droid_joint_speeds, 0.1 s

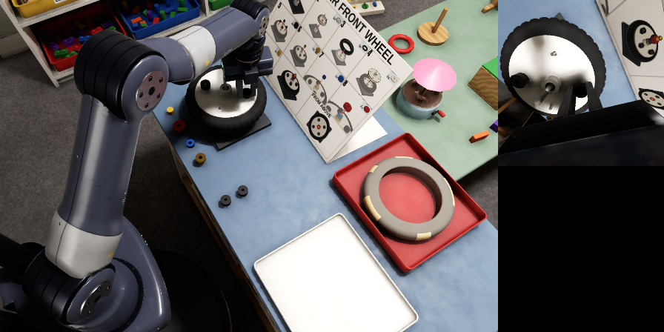R joints -27 48 60 1 73 135, 557 259 102, -1 1 -100, 95 -30 -1, 22. Torso joints 412. Base. Camera 249 -266 843, 24 41 -88, 86 -51 0

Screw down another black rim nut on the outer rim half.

[-0.05, 0.01, -0.02, -0.08, 0.03, 1.97, 0.69, 0.000, 0.000, 0.000, 0.00]
